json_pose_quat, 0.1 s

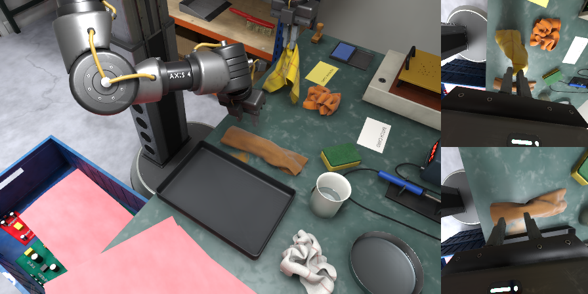R 370 -113 115, 11 26 -96, 99 7 14, 39. L 367 102 233, 6 0 -100, 100 -1 6, 10. Base. Camera 637 -634 741, -35 51 -79, 83 56 0
{"right": {"position": [0.370, -0.113, 0.115], "rotation": [0.047, -0.668, -0.730, -0.136], "gripper": 0.039}, "left": {"position": [0.367, 0.102, 0.233], "rotation": [0.022, 0.710, 0.704, 0.021], "gripper": 0.010}, "base": [0.000, 0.000, 0.000]}

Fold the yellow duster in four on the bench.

{"right": {"position": [0.368, -0.113, 0.116], "rotation": [0.062, -0.675, -0.721, -0.145]}, "left": {"position": [0.375, 0.095, 0.257], "rotation": [0.027, 0.710, 0.703, 0.024], "gripper": 0.006}}
